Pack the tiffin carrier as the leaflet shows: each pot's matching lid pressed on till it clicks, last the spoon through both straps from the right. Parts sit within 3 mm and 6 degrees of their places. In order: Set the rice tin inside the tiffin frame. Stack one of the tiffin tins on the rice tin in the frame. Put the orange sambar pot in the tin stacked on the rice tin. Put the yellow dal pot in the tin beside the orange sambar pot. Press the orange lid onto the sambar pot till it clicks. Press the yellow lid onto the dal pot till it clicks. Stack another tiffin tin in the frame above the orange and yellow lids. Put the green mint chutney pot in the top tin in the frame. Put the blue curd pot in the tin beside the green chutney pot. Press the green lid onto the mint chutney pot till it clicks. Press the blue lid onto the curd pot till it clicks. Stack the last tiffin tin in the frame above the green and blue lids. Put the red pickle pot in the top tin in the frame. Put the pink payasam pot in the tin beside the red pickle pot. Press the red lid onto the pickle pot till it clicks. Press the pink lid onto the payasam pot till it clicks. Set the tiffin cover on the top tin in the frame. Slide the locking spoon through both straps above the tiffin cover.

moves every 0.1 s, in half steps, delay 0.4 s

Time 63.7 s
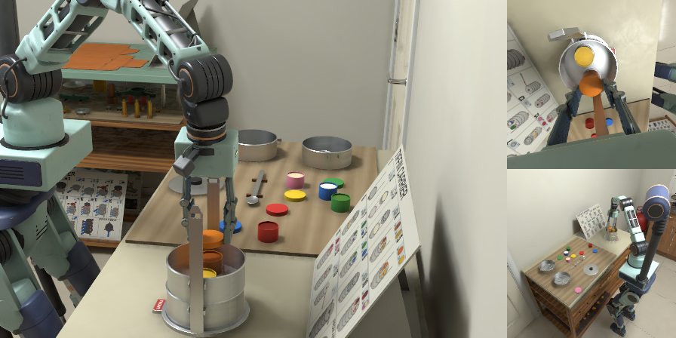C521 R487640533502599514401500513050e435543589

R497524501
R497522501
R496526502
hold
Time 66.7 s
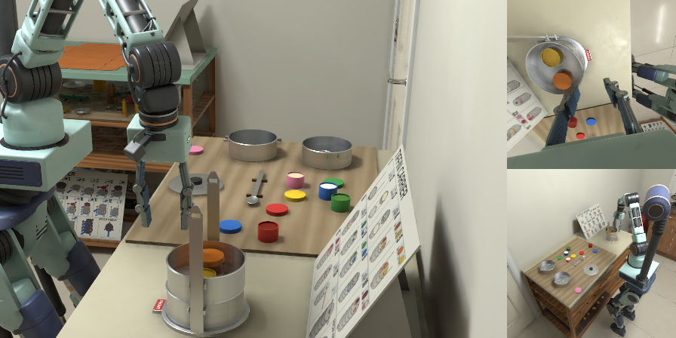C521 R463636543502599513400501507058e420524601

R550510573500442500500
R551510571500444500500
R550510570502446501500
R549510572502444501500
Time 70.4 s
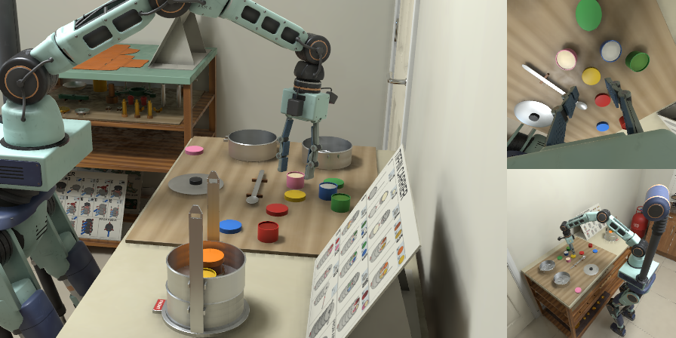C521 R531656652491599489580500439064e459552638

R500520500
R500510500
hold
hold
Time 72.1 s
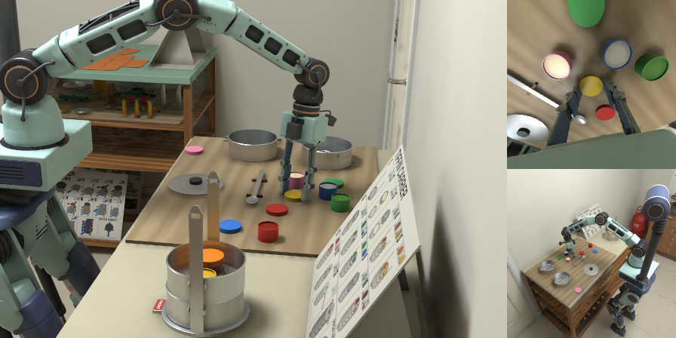C521 R531668651491599489579500439050e463558637

R449458429500492500500
R439476414502490501500
R436484410501490503500
R436488410499490502500
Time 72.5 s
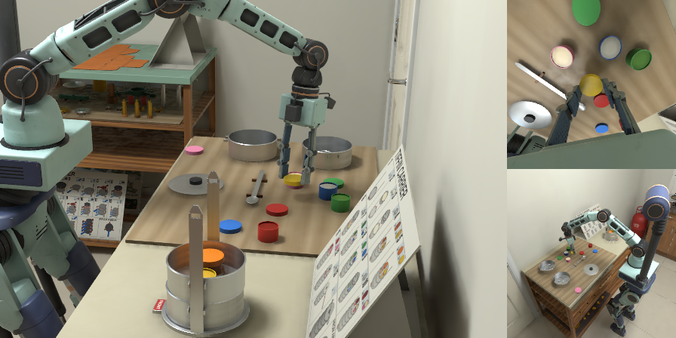C521 R530655649492599489580500440050e458550635

R438488411499490502500
R436488410499488502500
R438488411499488502500
R436488410500490500500
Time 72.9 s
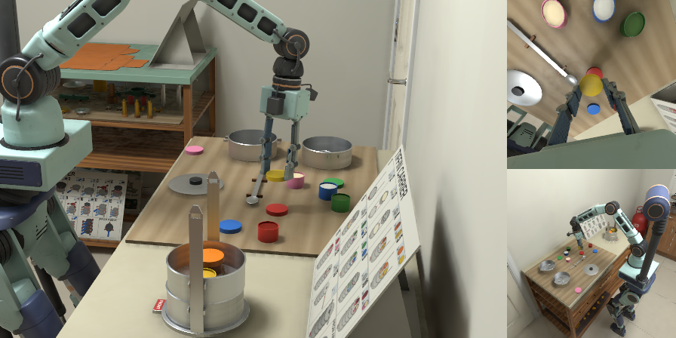C521 R518648632493599489584500446050e447537626

R438488411500490500500
R438488411499490502500
R437488413499490502500
R436488410500490500500
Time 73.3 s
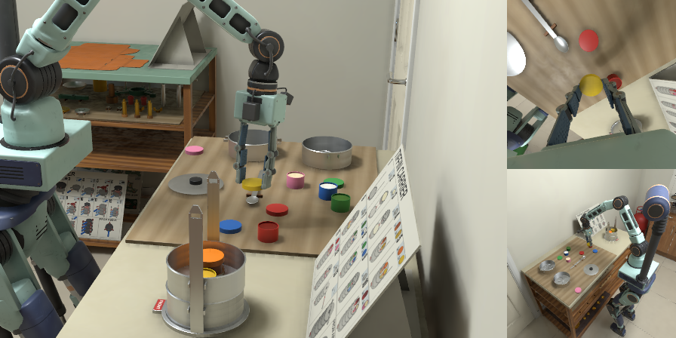C521 R504646612494599488588500453050e435528618

R436488410502488501500
R440488412501488503500
R438488411499490502500
R438488411498490499500
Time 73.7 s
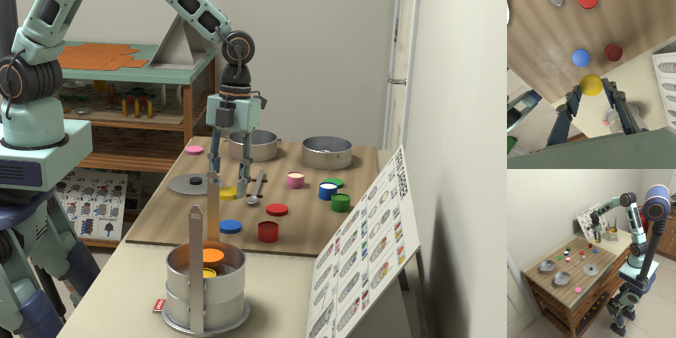C521 R491643593495599487592500460050e424522613

R438488411500490500500
R437490413499490502500
R441490411499488502500
R452488403500488500500
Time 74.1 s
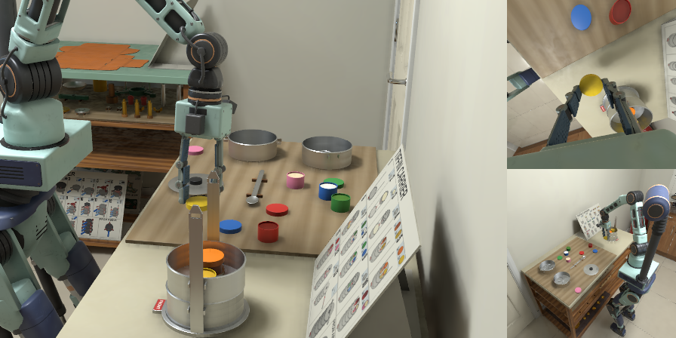C521 R477641573495599487595500468050e414519608

R474488402500490500500
R516492408500490500500
R555496421497490501500
R574500439497492501500
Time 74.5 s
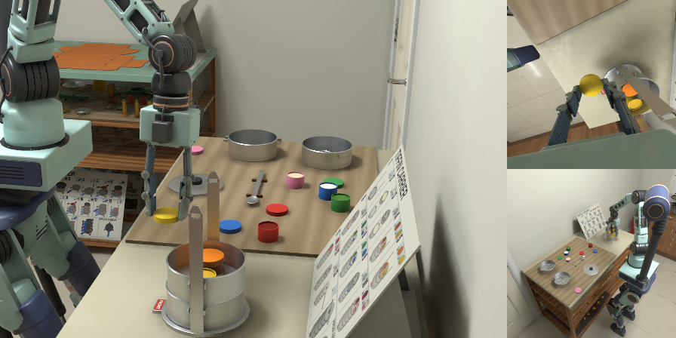C521 R463638551497599487597500477050e406519601

R579500455
R570500466
R556500475e527534474
R538500483
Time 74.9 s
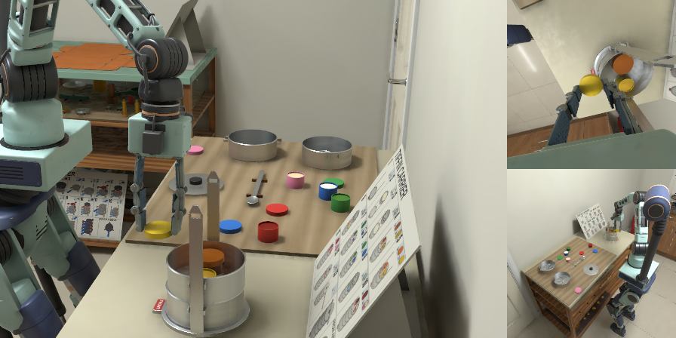C521 R466636533497599487599501484050e410525592

R523500488
R515500495
hold
hold
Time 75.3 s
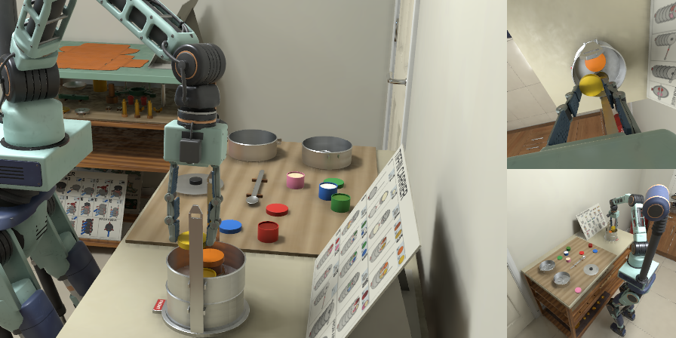C521 R481636526497599487599501486050e418534585

hold
hold
hold
hold
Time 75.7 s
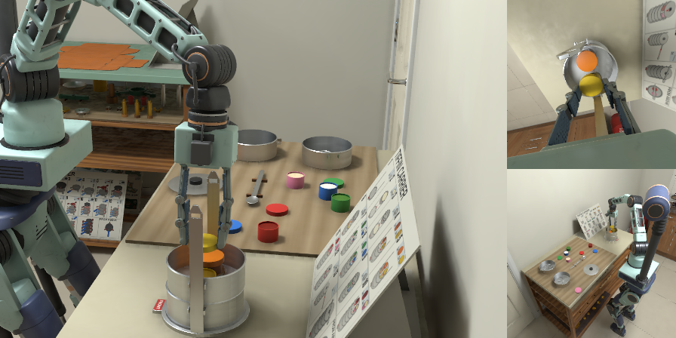C521 R485636524498599486599500486050e420537583

R500512484
R499526469
R499542469
R500546479
R501540491498498499500
R500530496
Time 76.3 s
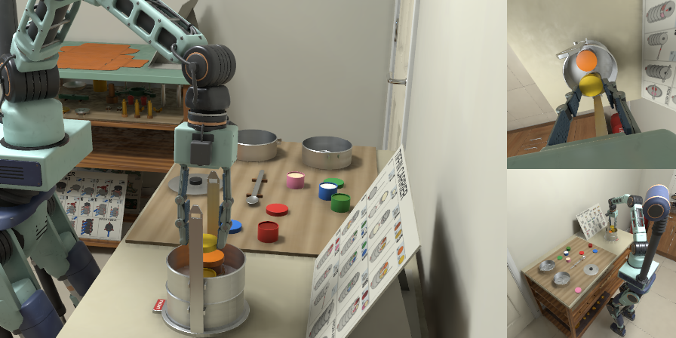C521 R485637523498599486599500486050e421537583

R497524501
R499522502
R497524501
R499526502
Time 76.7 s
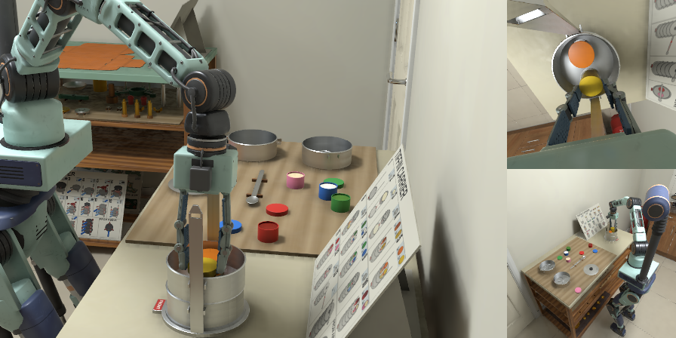C521 R485647518498599486599500486050e423543578

R498526503
R497522501
R497510501
R497498498
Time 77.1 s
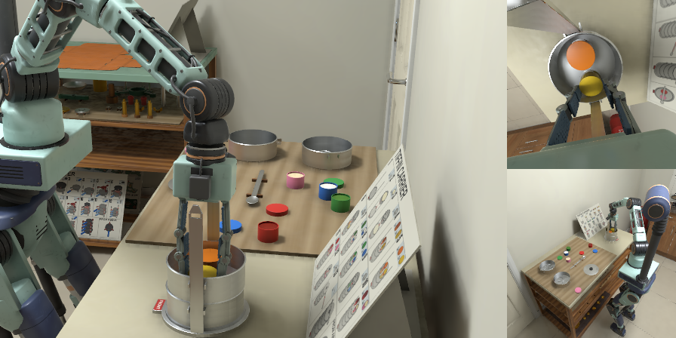C521 R485649518499599485599499486050e423543578

R497496498
hold
hold
hold
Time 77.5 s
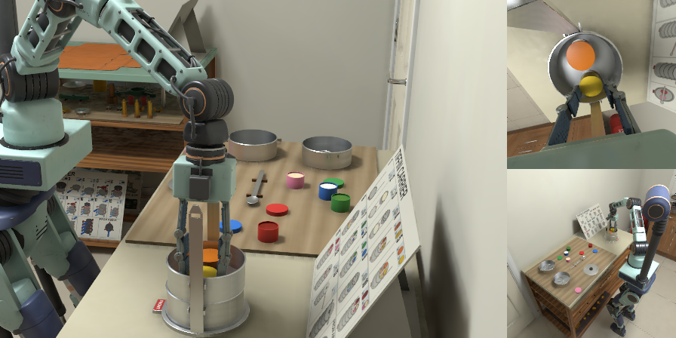C521 R485649518499599485599499486050e423543578

R500498500500500500510
R500498500500500500507
R500500500
hold
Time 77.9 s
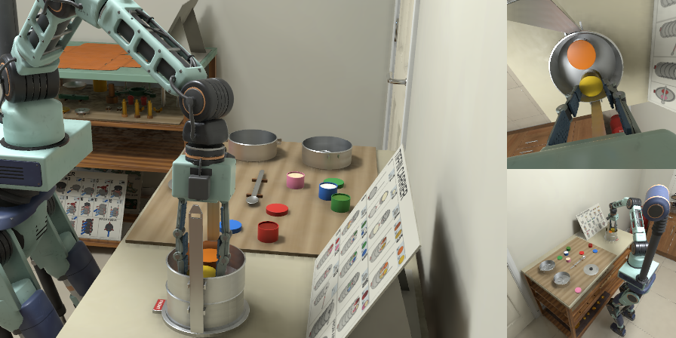C521 R484649518498599486599500486050e423543578

hold
hold
R500496500
R500478500
R501454503
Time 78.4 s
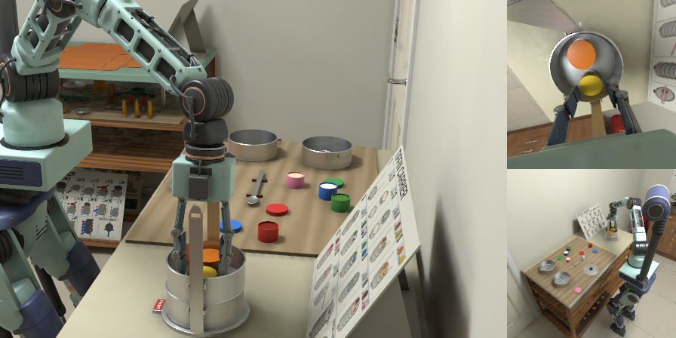C521 R484649518498599486599500486057e423543578

R503428515
R505408535502498501500
R509396561504498500500
R513398581505496499500
R514404591507494500500
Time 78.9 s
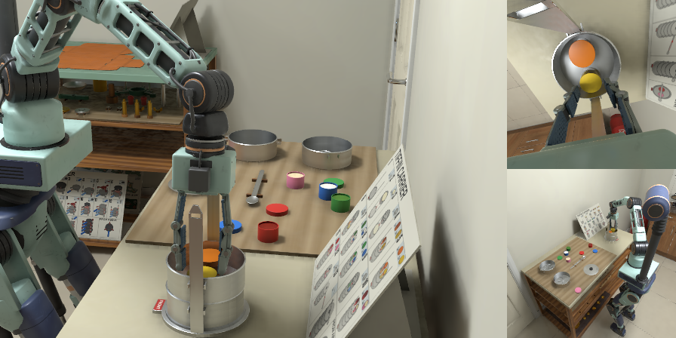C521 R484642518498599486599500486057e421539580

R517406600506494501500
R520420606506496501500
R525438613509496501500
R531468622509494501500
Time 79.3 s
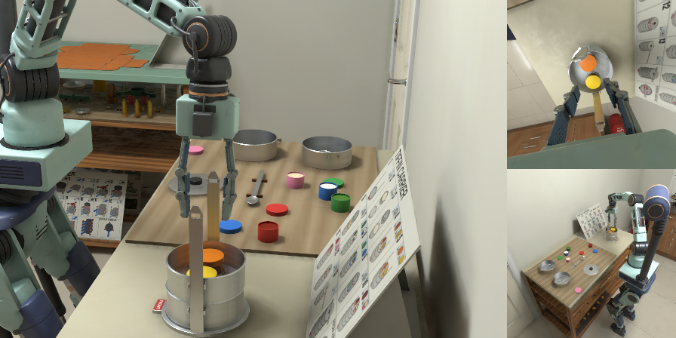C521 R486620532500599488599499489057e416528591

R537498628507494500500
R540520627506494501500
R541530625506494501500
R542536623507494500500
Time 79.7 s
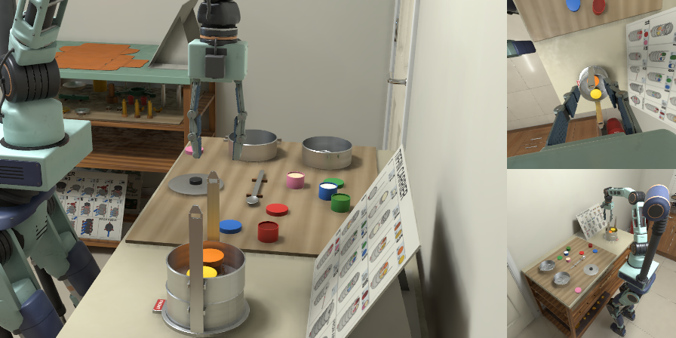C521 R491604556500600493600500492057e414521603

R543538622507494500500
R542536623507496500500
R542536623507496500500
R541536625507494500500
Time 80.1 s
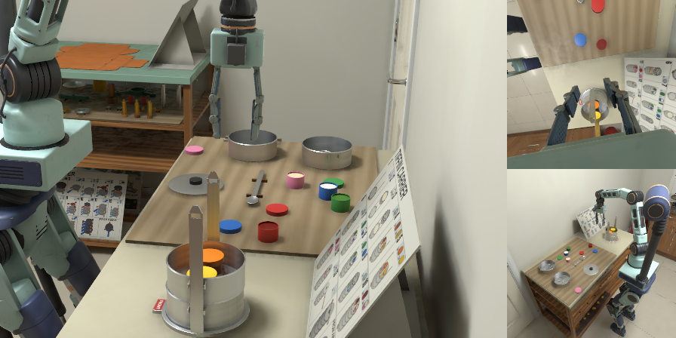C521 R498608581500600497600500497057e416520608

R540536622507494500500
R541536621508494498500
R540536622507494500500
R542534623507494500500
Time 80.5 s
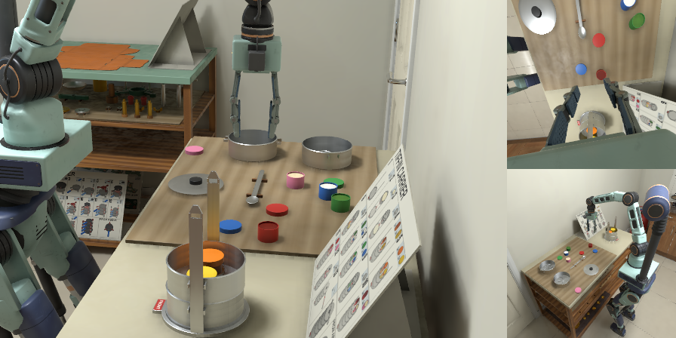C521 R508617611499600502600501501057e425522614

R543536626507494500500
R542536623507496500500
R540536622507496500500
R542536623508494498500
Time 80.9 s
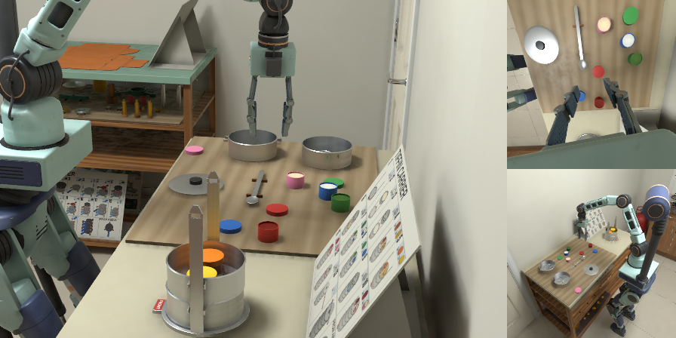C521 R515623635499600506600501505057e433526618

R542536623506494497500
R543536622505494499500
R541534621507496500500
R539534612505496499500
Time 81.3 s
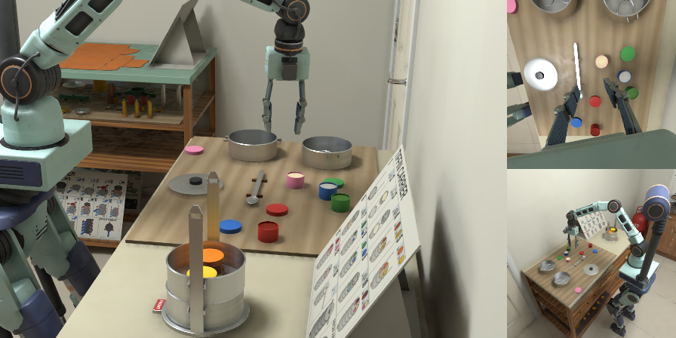C521 R524631662498599511600501508057e446536627

R534530601504498498500
R530524584
R524518562503500499500
R516512544
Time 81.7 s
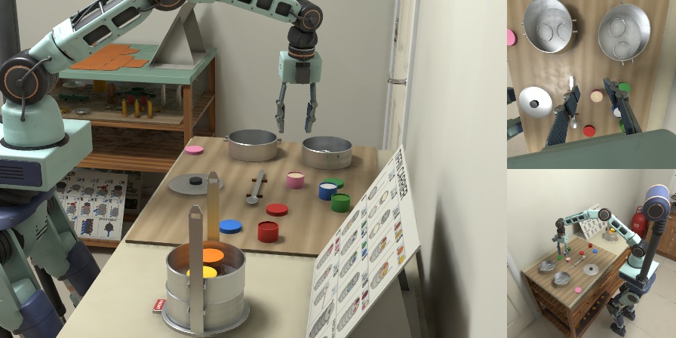C521 R532639689497599515599501513057e458550640

R510508527
R505502515
hold
R500500500
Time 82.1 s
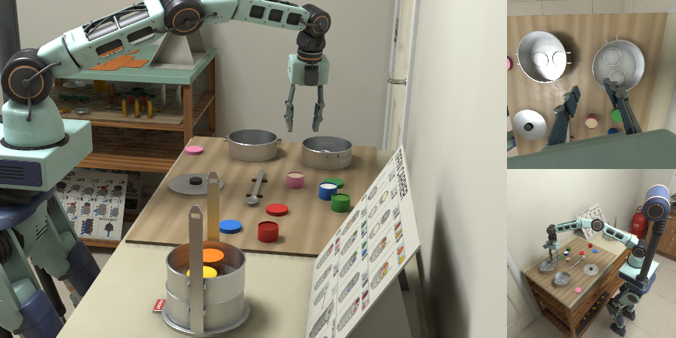C521 R538644708497599517599501514057e464565655

hold
hold
hold
R500518500500500500460
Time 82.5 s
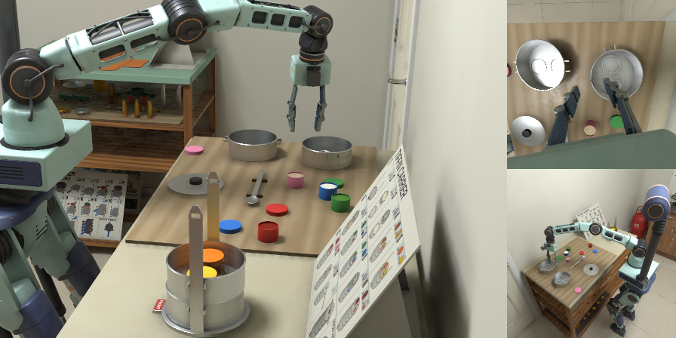C521 R540646712497598517599500514057e464569658

R498538499
R498554499
R499558497500502500500
R501552498
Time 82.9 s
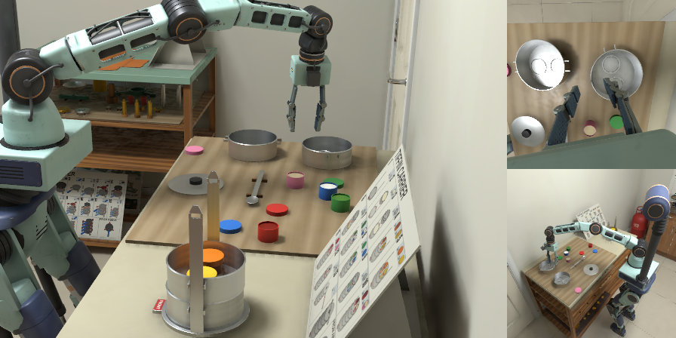C521 R540646712497598517599500514057e464569658

R500540500
R500528500
R500520500
R500510500
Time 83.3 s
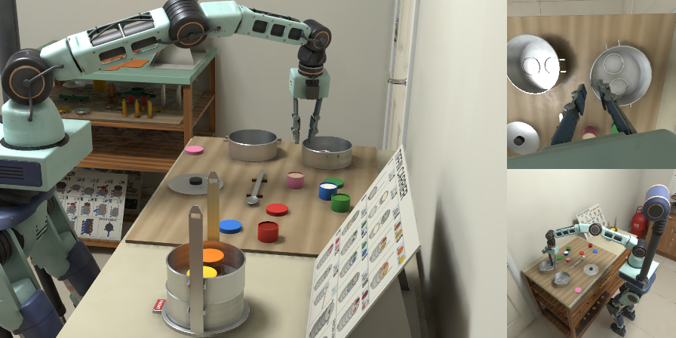C521 R539657711497598517599501513017e466573658

hold
hold
hold
R501500498500500500483
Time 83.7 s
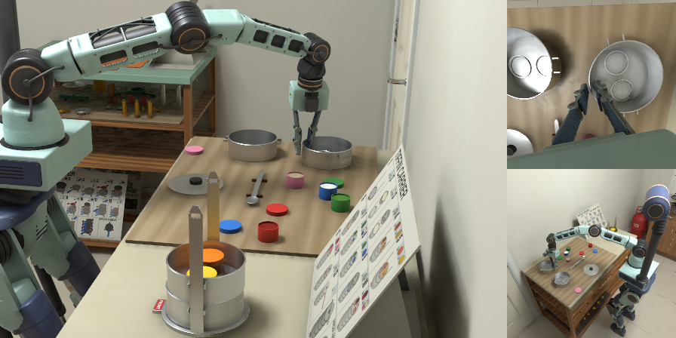C521 R539663711497598517599501513017e466575658

hold
hold
hold
hold
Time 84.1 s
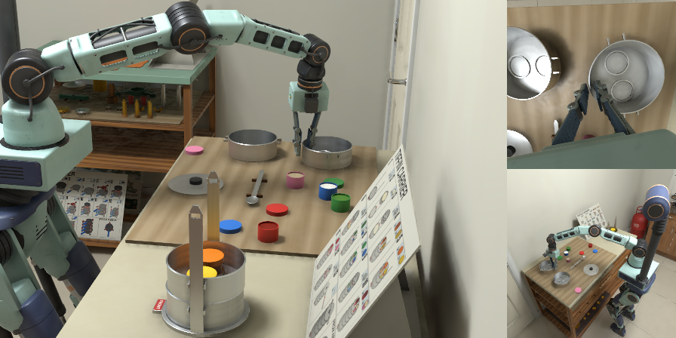C521 R539663711497598517599500513015e466575658

hold
R500496500
R500480500
R500456500
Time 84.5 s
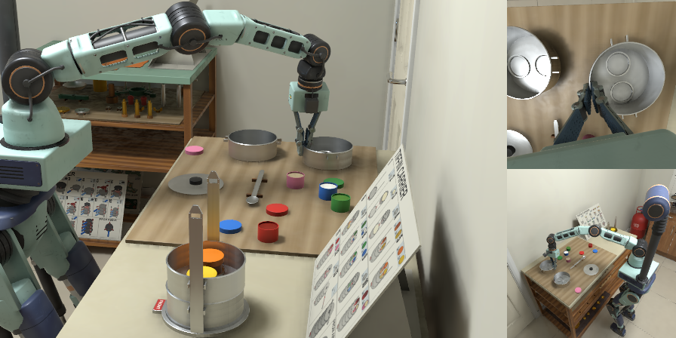C521 R539663711497598517599500513004e466575658

R496428491
R490412478501502498500
R477420448e477418443
R464440422500502500500e470412423
R458458404500504500500
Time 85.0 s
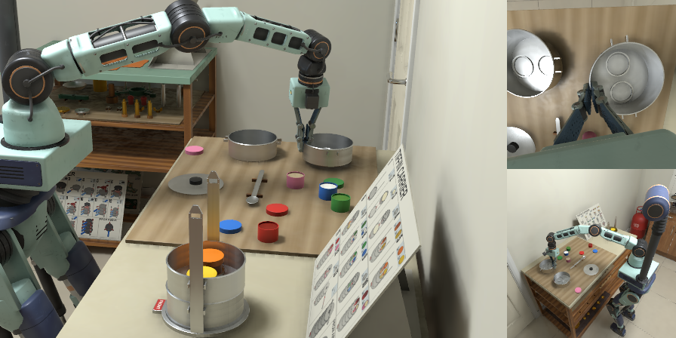C521 R539659711497598517599501513004e466573657

R456464401499504502500
R456468401499504502500
R457468402499504502500
R456468401499504502500
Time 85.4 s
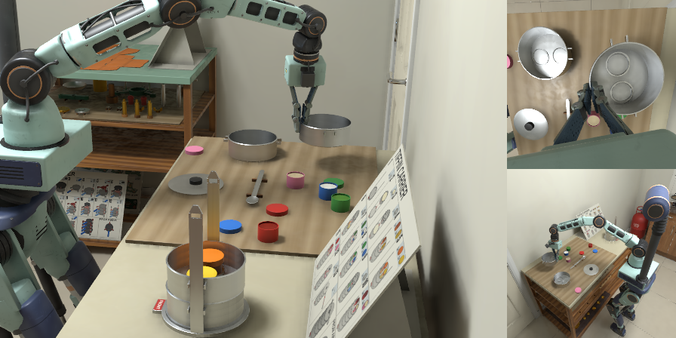C521 R535643701499598517599499512004e461556647

R456468401499504502500
R456468403
R457468402500504500500
R458468400
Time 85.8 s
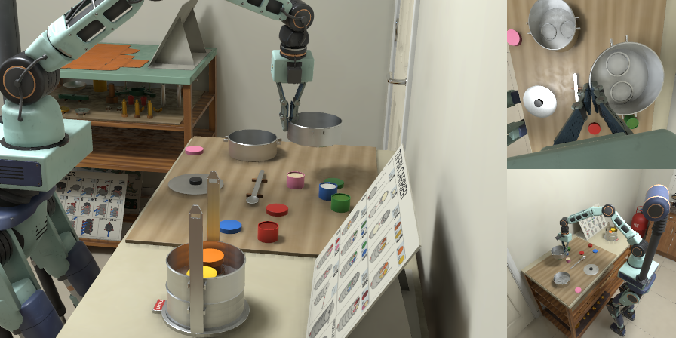C521 R525635676499598517600500508004e447537628

R457468402499504502500
R457468402499504502500
R457468402499504502500
R457468402500504500500
